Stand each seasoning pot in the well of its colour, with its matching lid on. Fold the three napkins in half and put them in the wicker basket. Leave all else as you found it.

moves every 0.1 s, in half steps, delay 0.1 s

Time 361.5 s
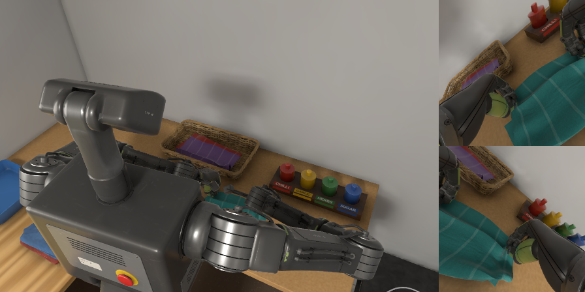C541 R520733433495600502542500591000t517544621i521557624m504561625r488554622l472556609e564670355 L479733454506600499446502416000t516456621i521444624m505444624r487446621l472444609e389668451

Li500499500l500501500
Lt500504501r500501500
Rt500498501i500501500m500496500 Li500499500
Ri500501500 Li500499501
R498506492t499496501i500502500m500497500 L496504493t499504502
R497500490r500499500l500499500 L496500493
R498494492t499496501i500501501 L497494495t500503501
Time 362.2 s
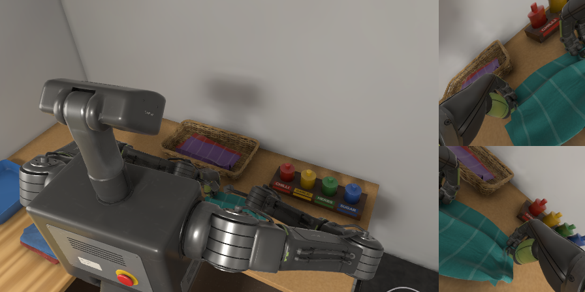C541 R520733433495600502542500591004t516540623i521557624m503560625r488554622l472556609e564670355 L479733454505600499446502416002t515460623i521443625m505443624r487447621l472445609e389668451

R497486495 L498486496l500501500
R498480496i500501500r500501500l500501500 L496482497l500499500
R499482494t500497501i500502500m500502501r500504500l500504500 L495482496t500503500i500498500m499498500r500496501l500496500
R500486491t500492500i500508500m500507500r500511500l500509500 L494486492t500509500i500492500m499492500r500491500l500492500
R499490489t500491500i500508500m500508500r500511500l500511500 L493492490t500510500i500491500m500491500r500487500l500489500
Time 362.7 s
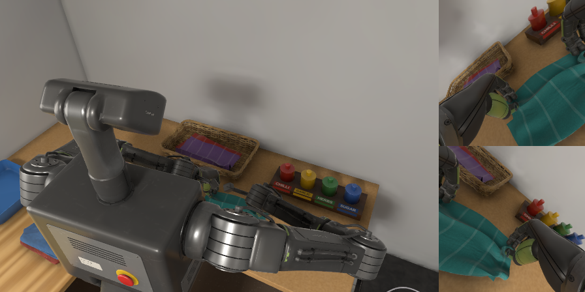C541 R520730431495600501543501590008t515536624i521559625m504559625r488555622l472557609e565669354 L479730453505600498446501416007t515464624i521442625m504442625r487446622l472443609e389667452

R498494488t500489500i500510500m500510500r500509500l501509500 L494496489t500511500i500489500m500489500l500486500
R500498487r500509500l501509500 L494498489r500490500l500489500
R501500488t500494500i500505500m500505500r500507500l500508500 L495498491t500505500i500494500m500495500r500492500l500492500
R500500491 L494498494i500497500
hold
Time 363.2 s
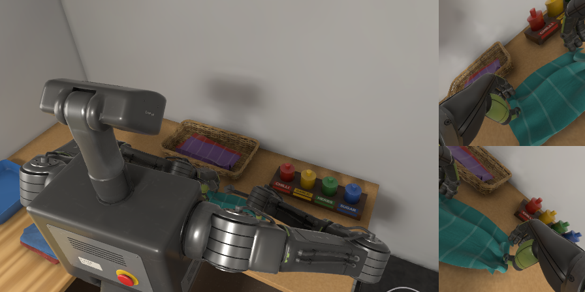C541 R520729429495600501543501590031t515524624i521570625m504570625r487569622l473571609e566668352 L478729451505600498446501416031t515476624i521430625m504430625r487431621l472428609e388667451

Rr500501500
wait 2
R497498504i500501500m500501500r500501500 L499500503t500501500m500499500
R498500508502500499500 L500502504
R500504509504500498500 L500506504
R501508506 L500508504
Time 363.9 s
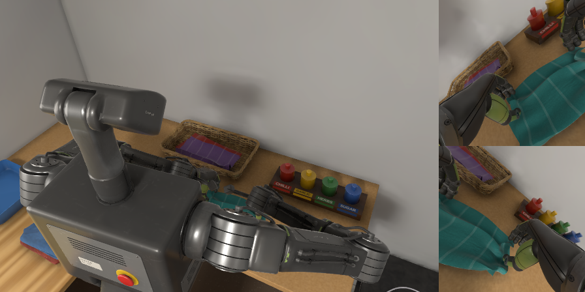C541 R520730430495600502542500591034t515522624i521572625m504572625r487572622l472574609e566668352 L478730452505600498446501416034t515478624i521428625m504428625r487428621l472426609e388668451

R499510503 L499510503
R497510499 L497510499
L496506497
R497500499 L497502499
hold
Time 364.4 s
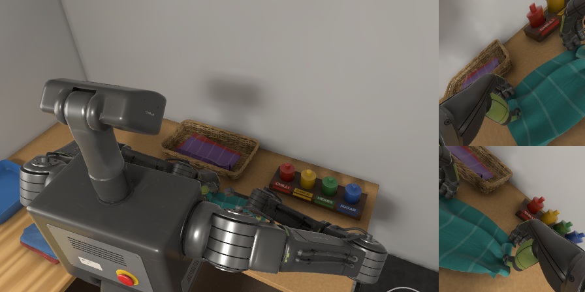C541 R521732430495600503543500591034t515522624i521572625m503572625r487573622l472574609e565669352 L478732452505600498446501416034t515478624i521428625m504428625r487428621l472426609e388669451

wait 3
R499500498 L499500498
R497502499
R497502499 L497502499
R497502499 L497502499
R499504498 Lt500500501
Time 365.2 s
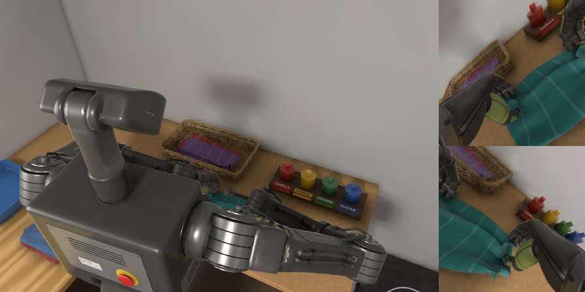C541 R521733430495600503543500591034t515522624i521572625m503572625r487573622l472574609e565670352 L478733452505600498446501416035t515478624i521428625m504428625r487428621l472426609e388669451

R499504498i500501500r500496500l500497500 Lt500501501r500503500l500503500
Rt501507499i500497500m501499500r500495500l500495500 L497504499t501493499i500504499m500501500r500505500l500505500
Rt501514497i500494499m501497499r500495500 L497504499t501486497i500508499m500504500r500505500
Rt502520495i500490498m500495499 Lt502483496i500509498m500504499l500503500
Rt502518495i500491498m500494499r500498500 L498502501t500499500i500499500m500501500r500502500
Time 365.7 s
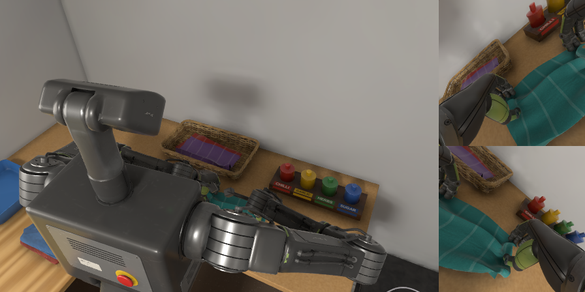C541 R521733430495600503543500591029t515526623i521569625m504571625r487568622l472570609e565670352 L478733452505600498446501416028t515474623i521432625m504429625r487432621l472430609e388669451

Rt501509498r500498500l500498500 Lt500498500i500501500m500502500r500503500l500503500
Rt500500501i500499500m500496500r500497500l500497500 Lt500499500i500501500m500502500
R497504495t499494503i500501501r500496500l500496500 Lt500498500i500502500
Rt499492503i500502501 L498502496t500501501r500502500l501502500
Rt499493503i500502502m500498501r500497500l500497500 Lt499504502i500499501m500501501
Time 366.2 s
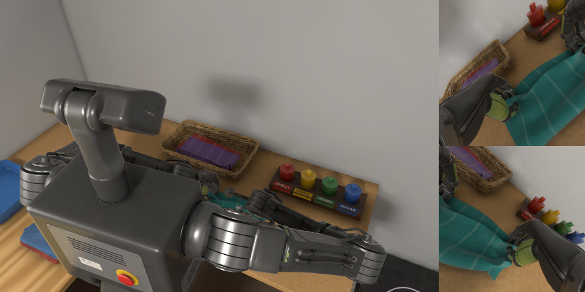C541 R521733431495600503542499591009t516540621i521562623m504567624r487564622l472566609e565670352 L478733452505600499446502416016t516465622i521436624m504432624r487436621l472434609e388669450

Rt499495502i500502501 Lt499504501i500498501
Rt500495502 Lm500501501r500501500l500501500
Rr500499500l500499500 Lr500501500l500501500
R497504495t500495501i500501500r500501500l500501500 Lt500503501r500499500l500499500
Rt499493501i500503500m500501500r500505500l500505500 Lt500505501i500499500r500496500l500496500
Rt499492501i500503500m500502500r500507500l500507500 Lt500506501i500498500m500499500r500494500l500494500
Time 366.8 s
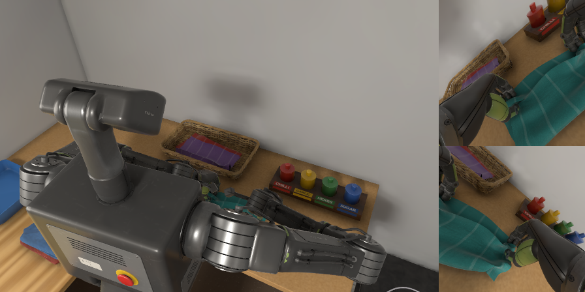C541 R521733431496600503543499591016t516534623i521565625m504566625r487561622l472563609e565670352 L478733453505600499446502416020t515468623i521434625m504432625r487438621l473436609e388669450

Rt499492501i500503500r500506500
R497502495t499491502m500502501 Lt500507501r500497500
Ri500500501m500500501r500500499l501500500 Lt500504501m500499501r500502500l500502500
R495504496t500492502m500500501r500499500 Lt500506501i500500501m500501501r500501500l500501500
Rt500493501i500499500 L496500497t500501501i500501500m500499501r500504500l500504500
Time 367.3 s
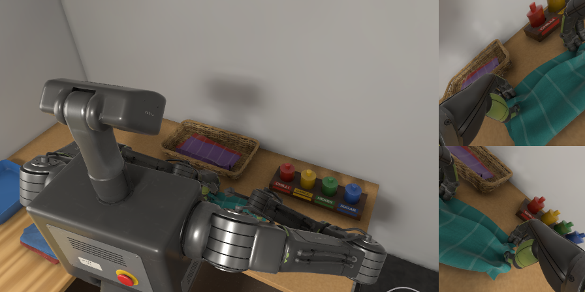C541 R521733431495600503543499590023t515529624i521568625m504568625r487568622l472570609e565670352 L478733453505600499446502416022t515470623i521433625m504432624r487432621l473430609e388669450

R497504495t500493501 Lt500495499i500503499m500501500r500503500
Rt500497500i500498499m500499500r500495500l500495500 L498502496t501489497i500506498m500502499r500503500l500503500
Rt500499500i500499500 Lt501487497i500506499m500504499r500502500l500502500
Rt501506499i500497499m500498499r500495500l500495500
R497502495t501512498i500495499m500496499 L496502497r500501500
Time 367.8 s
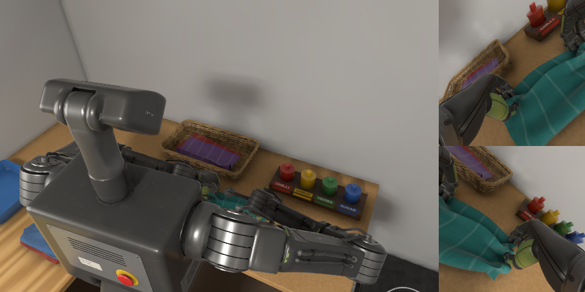C541 R521733431495600503543499590025t515527624i521566625m504567625r487564622l473566610e565670352 L478733452505600499446502416012t516462622i521438624m504432624r487436621l472434609e388669450

Rt502517495i500492498m500495498 Lt500500501r500502500l500502500
Rt501513496m500496499r500499500 Lt499503501r500503500l500503500
R497502499t500504499i500497500r500498500l500498500 Lt499505502i500499501
Rt499496502i500501501 Lt499505502i500498501m500502501
R496502497t499494503i500503501m500500501r500498500l500498500 L496502497t500505502
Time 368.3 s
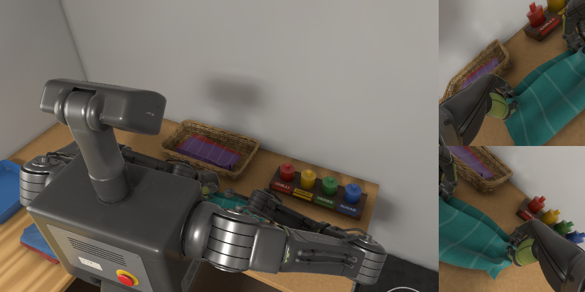C541 R521733431495600503543499590004t516542620i521558623m504563624r487561622l473563609e565670352 L478733453505600499446502416009t516461622i521439624m504434624r487439621l472438609e388669450

Rt499494502m500500501r500498500l500498500 Lr500501500l500501500
Lr500502500l500502500
Rt500495502i500501501 Lm500502500
Lt500502500
Rt500495502i500501501r500501500l500501500 Lt500503500r500499500l500499500
Rt500494501r500504500l500504500 Lt500504500i500499500r500496500l500496500
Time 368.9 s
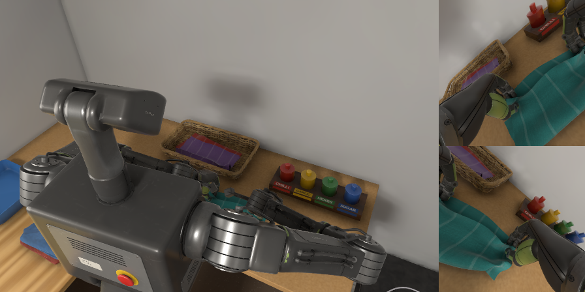C541 R521733431495600503543499590009t515537623i521561625m504563624r487558622l473560609e565670352 L478733453505600499446502416014t515465624i521438625m504435625r487442621l472440609e388669450

Rt500493501i500502500m500501501r500505500l500505500 L496502497t500504500r500495500l500495500
Lt500504501l500495500
Rt499493502 Lm500503500
Rt499493502r500501500 Lt500501500m500501500r500502500l500503500
Rt499493502 Lt500496499i500502500m500501500r500504500
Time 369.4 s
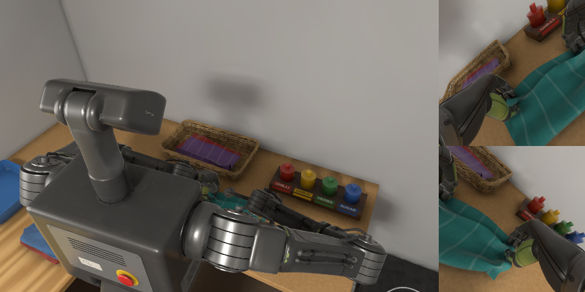C541 R521733431495600503543499590013t515534623i521563625m504562625r487563622l473565609e565670352 L478733453505600499446502416017t515468624i521437625m504435625r487437621l472434609e388669450

Rt499492502m500502501 Lt501491498i500504499m500502499l500504500
Rt499491502 Li500504499
Rm500502501 Li500503499
Rt500491502 Lt500499500i500501500r500501500l500501500
Rt500491502m500502501 Lt499502500m500502500
Rt500490502 Lt499504501i500499501l500501500
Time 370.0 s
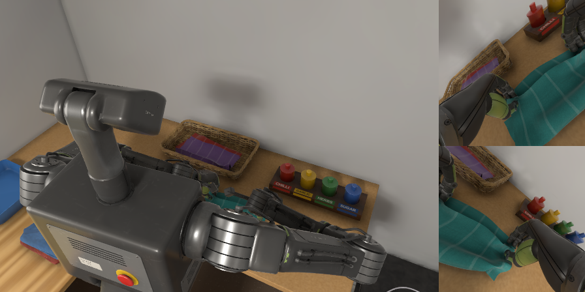C541 R521733431495600503543499590015t515532624i521563625m504563625r487564622l473565609e565670352 L478733453505600499446502416007t516461622i521441624m504435624r487441621l472439609e388669450

Lr500501500
Lt500503501i500498500
Rt500490502 Lt500503501i500499500l500501500
hold
Rt500489501 Lm500501501
hold
Rt500490501 Li500499500
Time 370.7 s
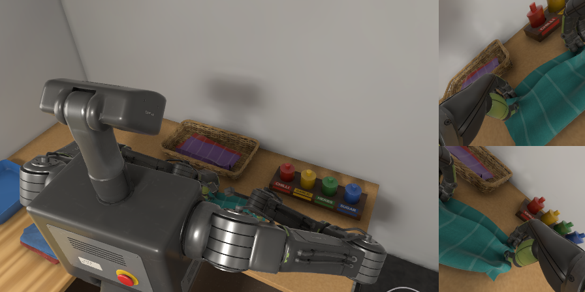C541 R521733431495600503543499590019t515530624i521563625m504564626r487564622l473565609e565670352 L478733453505600499446502416013t515465624i521439625m504436625r487442621l472440609e388669450

Lt500502500m500501500
Rt500498501m500499500r500495500l500496500
R497504495t501508498i500496499m500497499l500495500 L498502496t500496499i500502499m500502499
Rt501517495i499492498m500495498r500495500 Lt501490497i500506499m500504499
R498502496t502523492i499489496m500493497l500497500 Lt502483494i500509497m500506498
Lt502482493i500509497m500506498
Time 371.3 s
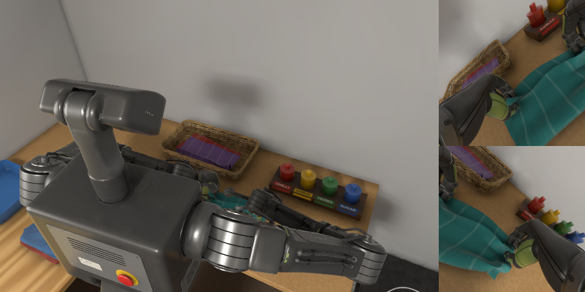C541 R521733431495600503542500591013t515533623i521560624m504563625r487559622l473561609e565670352 L478733453505600499446502416010t515463623i521440624m504436625r487442621l472440609e388669450

Rm500495499r500499500
Rr500499500l500499500 Lt501489496m500504499
R497500499i500494498r500498500 Li499508498r500501500l501501500
R497502499t501510497i500493499m501496499l500498500
Rr500498500 L497502499t501489495i499509497m500505499r500501500
Rt501511496i500492498m500495499l500498500 Lr500501500l500501500
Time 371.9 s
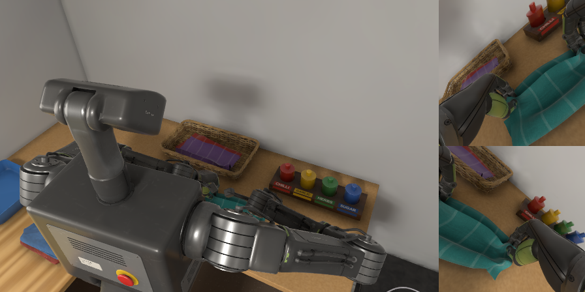C541 R521733431495600503543499590000t516543621i520557624m504558624r487556622l472558610e565670352 L478733452505600499446502416000t516456621i521443624m504440624r487443621l473441609e388669450

Rt501512495i500491497r500498500l500498500 L496500497t501489496l500501500
Rt501511496i500492497m500495499r500498500 Lt501490496i500508497
Rt501512495i499491497m500495499 L497502499t502488495i500509497r500501500l500501500
Rt501513495m501494499l500499500 Li500510497m501505499
Rr500499500 Lt502487495
R498500496t502514494i500490496l500499500
Rm500494498r500499500l500499500 Li499510496m500505498r500501500l500501500
Rr500499500 Lt501486494i499511496m500506498
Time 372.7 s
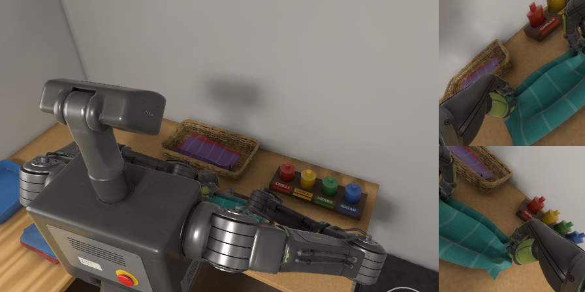C541 R521733431496600503543499591000t516542622i520556624m504557625r487553622l472555610e565670352 L478733452505600499446502416000t516456622i522443625m504441625r488445621l473443609e388669450

R496502497t501515494
Ll500501500
L496502497
R498498496l500499500 L496498497
R498494496 L496494497
R496482497i499489496m501494498 L496482497
R496468497502500499500r500499500 L497470499t502486494r500501501
R495458496m500495498 L497458499502500499500l500501500
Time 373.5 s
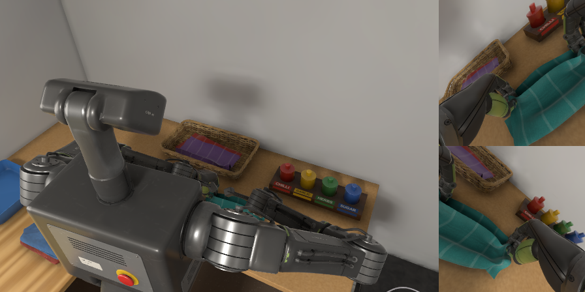C541 R521733430495600502542500591000t516543622i521557625m504556625r487552622l472554610e565670352 L478732452505600498446501416000t515455621i522443625m504443624r488446621l472444609e387669451

R495454496502500499500 L496452497i498512496r500501500
R495450496m500495498 L496450497502500499500
R495450496501498497500t502515494 L496452497e499474512
R495450496 L497450499m500504499e499472512
R495450496502500499500i500488496m500495498 L496450500e498474510
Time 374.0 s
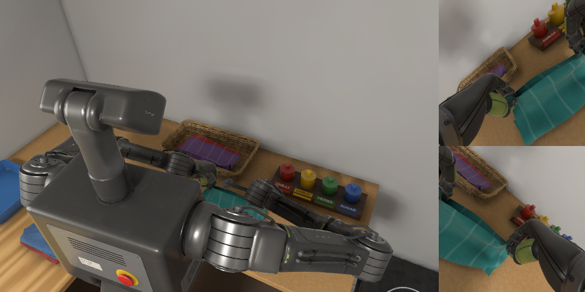C541 R520720429496600504542498591000t516543622i520557625m504555625r487551622l472554610e567666352 L477720452506600500446503416000t515455622i520442625m504444624r488447621l472445609e387664453

R495450498r500499500l500499500 L496450500502500499500e498476508
R494450501504500498500t501516493m500494497 L496450500504500498500t503485494r500501500e498476508
R495450503t501516493 L495450503504500498500i500513495l500501500
R495452503504500498500i499488495 L496452505504500498500
R493450504504500498500 L496452505504500498500
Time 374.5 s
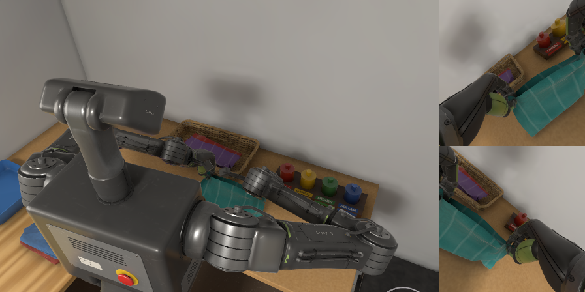C541 R519707430497600506542495591000t516543622i521556625m503554625r487550622l472553610e568662354 L476706452506600502446505416000t515455622i521442626m504444624r488448621l472445609e386657455

R493450504503500496500 L494452506504500498500m501504498
R494450506504500495500 L494450506504500498500t502485493
R492452506505500497500e502482521 L494450506504500498500
R492452506 L494450506504500498500e495470507
R494450506504500498500 L494452506505500497500e492470506
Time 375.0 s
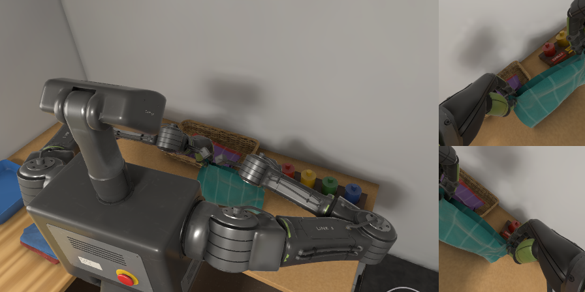C541 R518694431500599510542491590000t516543622i521556625m503554625r487550622l472553610e569658358 L476693454508600505446509416000t516455622i522442626m504445624r488448621l472446609e385651457

R492450506505500497500 L493450508505500497500e491472505
R491452509 L492452511504500498500
R490454515504500498500 L490454515504500498500
R487456518505500497500 L487456518505500497500
R483462523507500496500 L483462523507500496500
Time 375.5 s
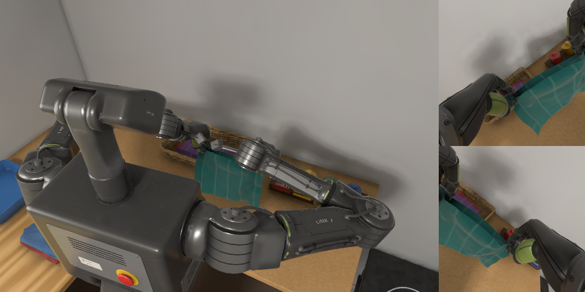C541 R516681434502599514541487590000t516543622i521556625m503554625r487550622l472553610e568654365 L474681458510599509447513416000t516455622i522442626m504445624r488448621l472446609e383644458

R480466526507500496500 L480466526507500496500
R481470528504500495500 L481472528504500495500
R483476527505500497500 L481476528504500495500
R483482520505500497500 L484482522504500498500
R488488511 L490488512
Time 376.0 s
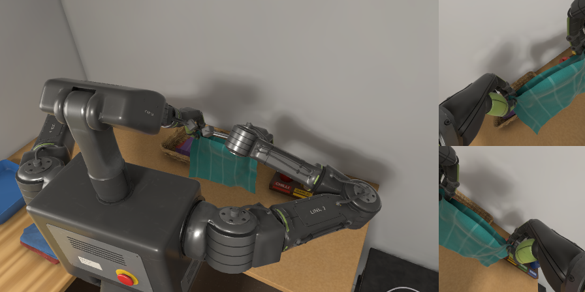C541 R512673442505598519541481589000t516543622i521556625m503554625r487550622l472553610e564652376 L470673465514598514447519417000t516455622i522442626m504445624r488448621l472446609e375640457

R496492505 L495492503502500499500
hold
hold
hold
hold
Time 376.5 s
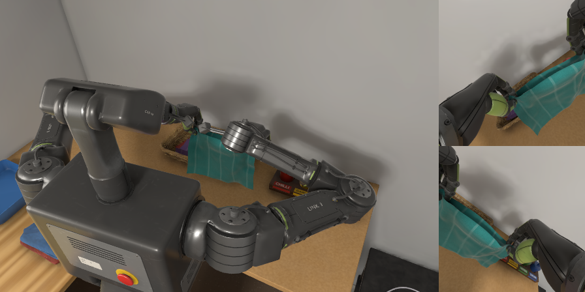C541 R511671444505598520541480589000t516543622i521556625m503554625r487550622l472553610e563652378 L469671467514598515447520418000t516455622i522442626m504445624r488448621l472446609e373640457

hold
hold
L499500498
R501498497
hold
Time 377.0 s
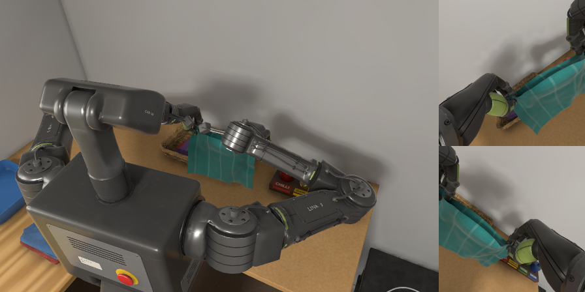C541 R511671444505598520541480589000t516543622i521556625m503554625r487550622l472553610e563652378 L469671467514598515447520418000t516455622i522442626m504445624r488448621l472446609e374640457

hold
hold
hold
R496498502 L496496502
R493498508502500499500 L495496507
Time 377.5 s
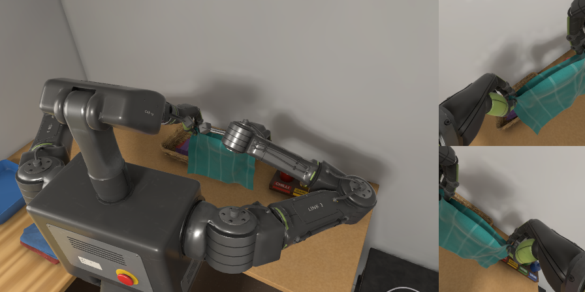C541 R511671444505598520541480589000t516543622i521556625m503554625r487550622l472553610e563652378 L469671467514598515447520418000t516455622i522442626m504445624r488448621l472446609e374640457

R487498518 L489496517502500499500
R482496525502500499500 L483498527504500498500
R478496532504500498500 L478496535504500498500e473494492
R477496537504500498500 L477496537504500498500
R476496540504500498500 L476494540504500498500
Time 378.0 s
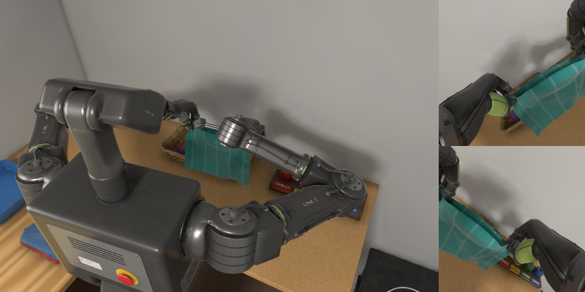C541 R507671451506597522541478589000t516543622i521556625m503554625r487550622l472553610e559652384 L465671475515597517447523418000t516455622i522442626m504445624r488448621l472446609e369640455

R478494539505500497500 L476496540504500498500
R478494539e478490532 L478496539504500498500
R478496539504500498500 L479496536504500498500
R478496539504500498500 L477494537504500498500
R477496537504500500500 L478494539504500498500
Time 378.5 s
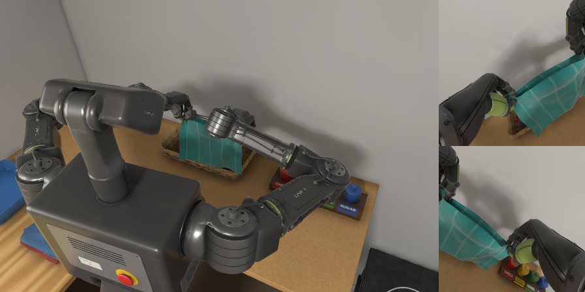C541 R501671463508597524540474588000t516543622i521556625m503554625r487550622l472553610e553651393 L459670486517597520448526419000t516455622i522442626m504445624r488448621l472446609e362640453

R478494539506500499500 L478496539504500498500
R479494538505500497500 L478496539504500498500
R482496539 L480496540505500497500
R483498541504500498500 L483496541e491494496
R489498542505500497500 L489498542504500498500
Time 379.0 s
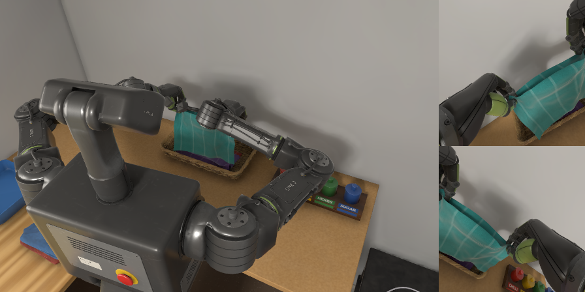C541 R496670473509596527540471587000t516543622i521556625m503554625r487550622l472553610e545651400 L454670496519596523448529420000t516455622i522442626m504445624r488448621l472446609e356640450

R493498542506500499500 L493500542506500499500
R497502542506500499500 L497504542508500498500
R502504542507500496500 L502502542507500496500
R505506540509500495500 L506504542507500496500
R510506540509500495500 L510504540507500496500
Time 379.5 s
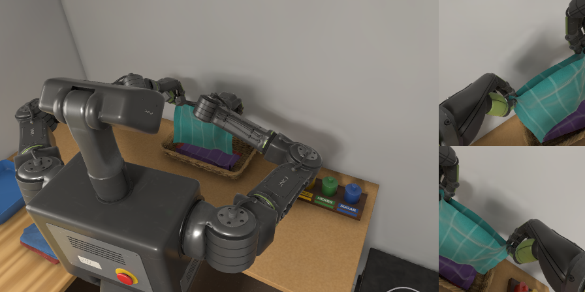C541 R494671487512594532539466585000t516543622i521556625m503554625r487550622l472553610e539651405 L452671510521594527449534421000t516455622i522442626m504445624r488448621l472446609e357640450

R513506541507500496500e490496507 L513506541507500496500
R513506541508500498500 L513506541507498496500
R514506540508500498500 L513508538509498495500
R515508537507500496500 L513508538509500495500
R513510538509500495500 L513512538507500496500
